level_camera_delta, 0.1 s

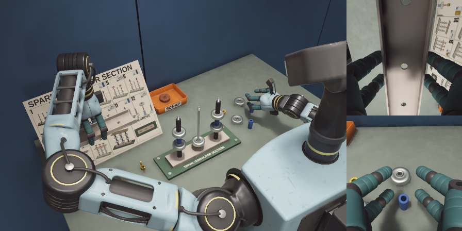R 292 866 1035, -47 44 77, 86 0 52, 30, tips 19 -23 131, 19 23 131, -19 23 131, -19 -23 131. L -252 665 664, 0 100 0, -53 0 85, 50, tips 18 33 131, 19 -33 131, -19 -33 131, -19 33 131. Base. Camera 941, -2 68 74, 100 4 0

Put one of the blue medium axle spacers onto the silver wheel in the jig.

R499523499500500500501t500500500i500500500m500500500r500500500 L500498500500500500485t500481496i501530491m501530491r501469489 B500500500
